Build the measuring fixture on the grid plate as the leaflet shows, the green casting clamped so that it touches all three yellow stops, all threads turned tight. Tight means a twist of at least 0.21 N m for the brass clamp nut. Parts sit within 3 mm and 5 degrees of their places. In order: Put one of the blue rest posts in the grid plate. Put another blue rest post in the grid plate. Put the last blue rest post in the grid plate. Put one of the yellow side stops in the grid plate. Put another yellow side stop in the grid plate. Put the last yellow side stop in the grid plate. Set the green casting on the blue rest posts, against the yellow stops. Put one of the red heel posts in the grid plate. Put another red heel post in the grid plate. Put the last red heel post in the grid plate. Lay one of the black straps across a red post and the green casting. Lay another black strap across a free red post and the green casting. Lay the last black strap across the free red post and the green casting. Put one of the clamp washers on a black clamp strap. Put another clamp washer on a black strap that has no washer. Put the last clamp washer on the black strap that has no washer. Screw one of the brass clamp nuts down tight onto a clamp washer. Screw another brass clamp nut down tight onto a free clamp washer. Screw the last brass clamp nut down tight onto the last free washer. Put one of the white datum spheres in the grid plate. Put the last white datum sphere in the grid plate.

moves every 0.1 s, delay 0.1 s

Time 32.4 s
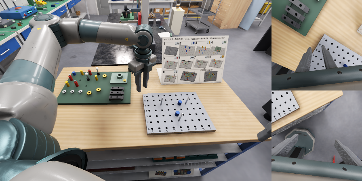C545 R608589281500600500586500449128e660535216 L503612369501600500574500567034e418541364 E531545

L431500535
L431500535
L431500535e452504475
L432499535
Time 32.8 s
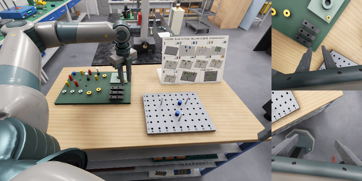C545 R608589281500600500586500449128e660535216 L482612380501600499574500567034e400544356 E531545

L432499534
L432498534
L432499535
L432499535
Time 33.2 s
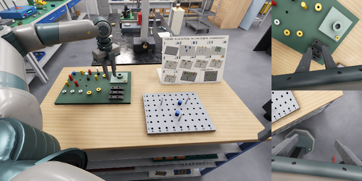C545 R608589281500600500586500449128e660535216 L460612392501600499574500567034e387546348 E531545

L432499535
L432499534
L431499534
L431500534e488499488
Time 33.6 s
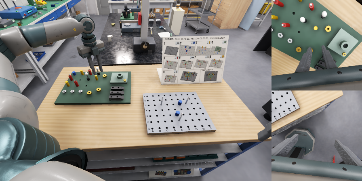C545 R608589281500600500586500449128e660535216 L439612403501600499574500567034e379548342 E531545

L432501535e492500493
L432502535e495501495
L433504535e499501498
L433508534
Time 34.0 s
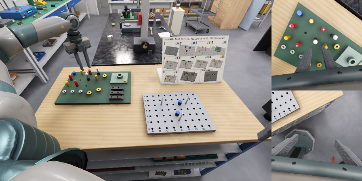C545 R608589281500600500586500449128e661535216 L417613415501600499574500567034e377548339 E531545

L434512534
L439519531
L446527528
L459530521
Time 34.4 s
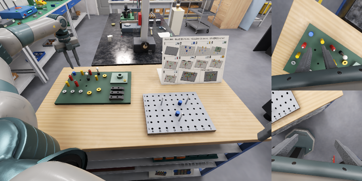C545 R609589281500600500586500449128e661535216 L397619425501600499574500567034e380549342 E531545

L474529514
L487521507
hold
hold
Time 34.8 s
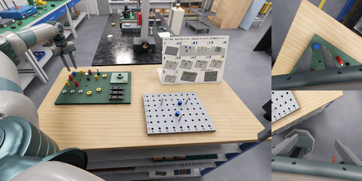C545 R609589281500600500586500449128e661535215 L390627428501600499574500567034e382552344 E531545

hold
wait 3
L501498498
L503498498
hold
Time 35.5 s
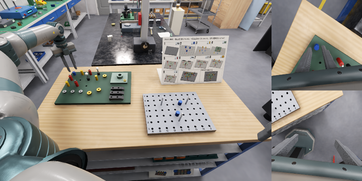C545 R609589281500600500586500449128e661535216 L390628429500600500574500567034e382552344 E531545

L503498498
hold
L501498498
hold
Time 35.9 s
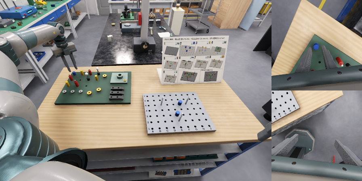C545 R609589281500600500586500449128e661535216 L391627428500600500574500567034e382552344 E531545

hold
L498504498
L497510498
L497518498
L499521499
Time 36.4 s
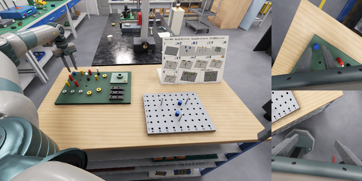C545 R609589281500600500586500449128e661535216 L390630428500600500574500567034e382553344 E531545

L500518499
L501513499
hold
hold
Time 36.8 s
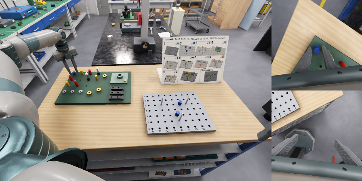C545 R609589281500600500586500449128e661535216 L390635428500600500574500567034e383554344 E531545

hold
hold
L500498499501500500466
hold
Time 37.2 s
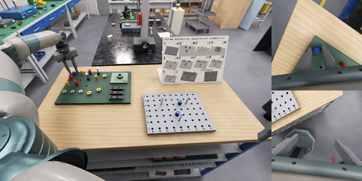C545 R609589281500600500586500449128e661535216 L390636428500600500574500567029e382554344 E531545

hold
L500498498500500500500
L500497498
L501487498
L501474498
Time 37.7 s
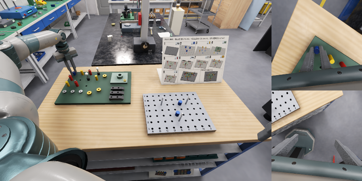C545 R609589281500600500586500449128e661535216 L390636428500600500574500567018e382554344 E531545

L504456497
L509442494500499500500
L520437489e496482496
L532440484e496482496
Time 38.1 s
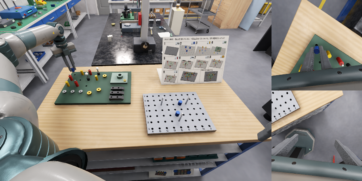C545 R609589281500600500586500449128e661535216 L392622428501600501574499568018e380550342 E531545

L545451478499499500500
L554463473499498500500
L561476470
L565485468499498500500
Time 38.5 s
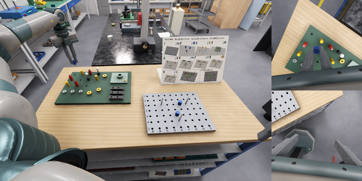C545 R609589281500600500586500449128e661535216 L405608422500600501573500569018e378546340 E531545

L567492468
L568496467499498499500
L569498467
L569499467500498499500e515496513
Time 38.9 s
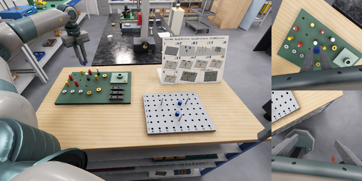C545 R608589281500600500586500449128e661535216 L426605412499600500571500570018e380546342 E531545

L569500467e519494516
L569500466499498499500e522493518
L569499466e526493520
L569499467499498499500e530492522
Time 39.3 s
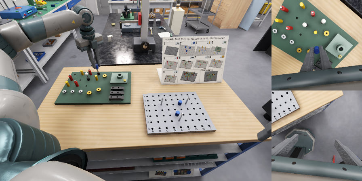C545 R608589281500600500586500449128e660535216 L448605402500600501570500571018e385544347 E531545

L568499467
L568499467
L568499467500499500500
L568499467500498500500
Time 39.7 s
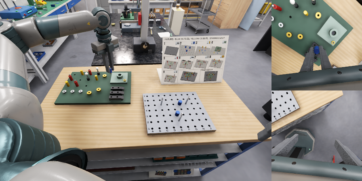C545 R608589281500600500586500449128e660535216 L470605393500600500569500573018e396542354 E531545

L568499467e549492525
L568499467500498499500e550491523
L567499468e554492522
L567499468e556491520
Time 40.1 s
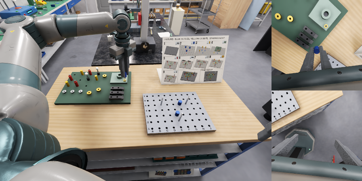C545 R608589281500600500586500449128e660535216 L491605383499600500567500574018e411539362 E531545

L567499468499499499500
L567499468499498499500
L567499467
L567499468500498499500
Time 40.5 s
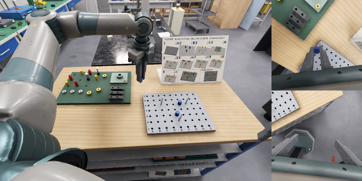C545 R608589281500600500586500449128e660535216 L513605373500600500566500575018e430537367 E531545

L567500468
L565504468500498500500e569496504
L557519472
L546536477
